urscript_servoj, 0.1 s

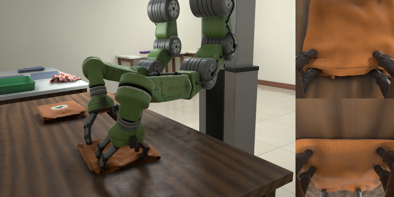R joints -30 -7 51 62 161 119 -13, 440 111 808, -4 39 -92, -99 -11 0, 115, tips 18 -66 147, 18 65 147, -18 65 147, -18 -65 147. L joints 32 -22 75 44 82 -140 35, 434 285 808, 6 -50 -86, -99 -12 0, 99, tips 18 58 146, 18 -58 147, -18 -58 146, -18 58 147. Torso joints 665. Base. Camera 592 994 1156, -32 -92 -24, -94 34 -5
servoj([-0.5171, -0.1266, 0.8947, 1.0887, 2.8127, 2.0685, -0.2228]) # right
rq_move(22) # right
set_thumb([0.018, -0.066, 0.147]) # right
set_index([0.018, 0.065, 0.147]) # right
set_middle([-0.018, 0.065, 0.147]) # right
set_ring([-0.018, -0.065, 0.147]) # right
servoj([0.5591, -0.3902, 1.3165, 0.7703, 1.4353, -2.4352, 0.6112]) # left
rq_move(54) # left
set_thumb([0.018, 0.058, 0.146]) # left
set_index([0.018, -0.058, 0.147]) # left
set_middle([-0.018, -0.058, 0.146]) # left
set_ring([-0.018, 0.058, 0.147]) # left
set_torso([0.665])
set_base([0.000, 0.000, 0.0000])

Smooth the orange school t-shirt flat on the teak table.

servoj([-0.5163, -0.1251, 0.8891, 1.0859, 2.8180, 2.0624, -0.2215]) # right
rq_move(24) # right
set_index([0.018, 0.064, 0.147]) # right
set_middle([-0.018, 0.066, 0.147]) # right
set_ring([-0.018, -0.066, 0.147]) # right
servoj([0.5563, -0.3922, 1.3154, 0.7723, 1.4335, -2.4318, 0.6112]) # left
rq_move(55) # left
set_thumb([0.018, 0.057, 0.146]) # left
set_index([0.018, -0.057, 0.146]) # left
set_base([0.000, 0.000, 0.0002])
